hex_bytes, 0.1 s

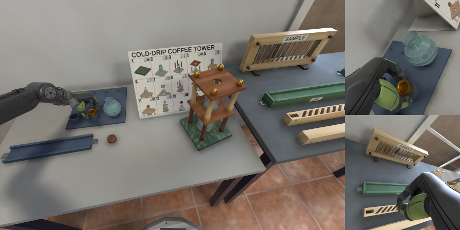R 491 210 410, 0 100 -1, 37 1 93, 0, tips 14 41 123, 18 52 126, 7 44 68, -10 41 61, -22 40 55. L -367 534 484, 0 100 0, -40 0 -92, 32, tips 15 -23 125, 24 -69 125, 6 -70 126, -10 -41 66, -21 -39 60. Base. Camera 1304, 0 75 66, 100 0 0

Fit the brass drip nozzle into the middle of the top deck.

800800800800800800FFF800800800800800800800800800800800800800800800800800800800800800DBA80C7697D27F48487ED8008477E58018017E57FE8097E8800800800
